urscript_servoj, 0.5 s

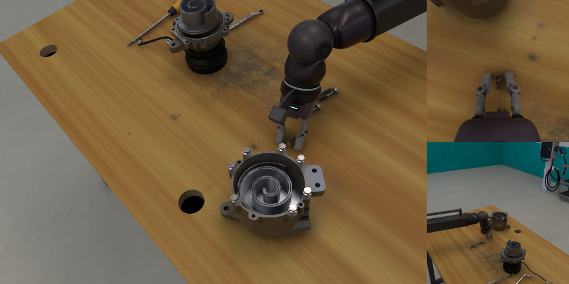R joints -77 231 258 13 -72 145, 235 1014 13, -13 35 -93, 93 36 0, 24. Torso joints 454. Camera -48 1348 628, 51 -30 -81, -65 -75 -13
servoj([-1.3511, 0.231, 0.258, 0.2193, -1.2518, 2.5228])
rq_move(166)
set_torso([0.454])

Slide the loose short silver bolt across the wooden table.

servoj([-1.3510, 0.231, 0.257, 0.2192, -1.2500, 2.5217])
set_torso([0.451])
